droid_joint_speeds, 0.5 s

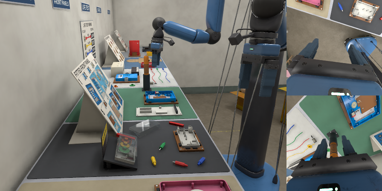R joints 20 -6 115 -1 -105 26, 391 -331 968, 8 -4 -100, 72 69 3, 47. L joints 25 15 102 0 -110 135, 493 404 1031, 11 5 -99, -34 -94 -8, 94. Torso joints 820. Base. Camera 1050 813 1227, -42 -85 -32, -89 45 -2

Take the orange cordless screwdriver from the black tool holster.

[0.14, 0.00, 0.12, 0.01, -0.09, -0.54, 0.50, 0.00, 0.00, 0.00, 0.00, 0.00, 0.00, 0.00, 0.000, 0.000, 0.000, 0.000]
